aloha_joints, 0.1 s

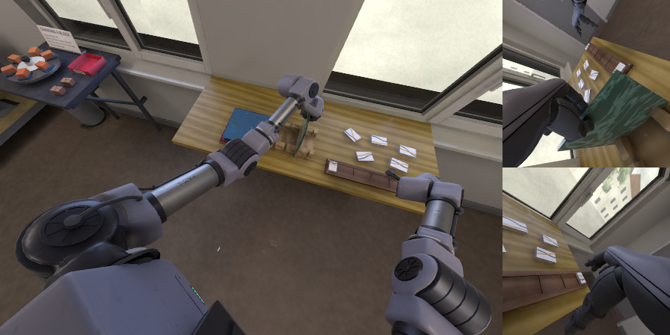R joints 70 3 8 137 33 -136, 806 -288 150, 24 -27 -93, 88 -34 32, 96, tips 15 -12 123, 26 105 124, 5 106 125, -16 106 122, -40 102 103. L joints 58 0 47 26 -71 -74, 761 212 208, 36 16 -92, -43 90 -1, 4, tips 15 -38 123, 21 -56 125, 5 -56 125, -12 -41 57, -27 -39 53. Torso joints 526. Base. Camera 204 42 797, 31 29 -91, 68 -73 0
[1.004, 0.003, 0.829, 0.459, -1.231, -1.286, 0.04, 0.015, -0.038, 0.123, 0.021, -0.056, 0.125, 0.005, -0.056, 0.125, -0.012, -0.041, 0.057, -0.027, -0.039, 0.053, 1.218, 0.056, 0.143, 2.388, 0.569, -2.368, 1.00, 0.015, -0.012, 0.123, 0.026, 0.105, 0.124, 0.005, 0.106, 0.125, -0.016, 0.106, 0.122, -0.040, 0.102, 0.103, 0.526, 0.000, 0.000, 0.000]

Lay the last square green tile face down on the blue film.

[1.025, 0.003, 0.843, 0.452, -1.262, -1.269, 0.00, 0.020, -0.072, 0.104, 0.019, -0.038, 0.116, 0.005, -0.040, 0.115, -0.011, -0.041, 0.057, -0.027, -0.039, 0.052, 1.188, 0.057, 0.204, 2.423, 0.590, -2.407, 1.00, 0.015, -0.012, 0.123, 0.026, 0.105, 0.124, 0.005, 0.106, 0.125, -0.016, 0.106, 0.122, -0.040, 0.102, 0.103, 0.526, 0.000, 0.000, 0.000]
